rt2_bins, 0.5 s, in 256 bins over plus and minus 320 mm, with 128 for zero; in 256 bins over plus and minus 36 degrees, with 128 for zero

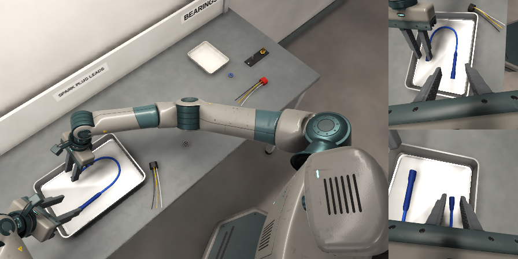R 801 74 892, 25 44 -86, 91 -42 5, 34. L 698 178 984, -1 -49 -87, -99 15 -8, 60. Base. Camera 241 204 1897, 21 -42 -89, -91 -42 -1

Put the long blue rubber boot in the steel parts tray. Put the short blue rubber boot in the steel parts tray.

0 121 116 155 128 129 128 136 128 128 128 128 128 128 136 128 128 128
